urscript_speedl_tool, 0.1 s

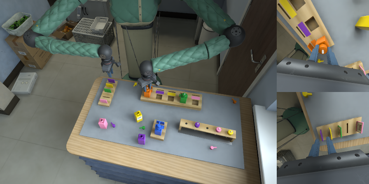R -247 1019 861, 0 100 0, -22 0 -97, 24. L 4 1045 744, 0 100 0, -84 0 -54, 27. Base. Camera 1159, -4 82 57, 100 5 0

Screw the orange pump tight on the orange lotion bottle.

speedl(in_tool([0.000, 0.000, 0.000, 0.00, 0.00, 0.00]), a=5) # right
rq_move(200) # right
speedl(in_tool([-0.010, 0.001, 0.001, 0.00, 0.08, 2.16]), a=5) # left
rq_move(207) # left
set_base([0.000, 0.000, 0.00])
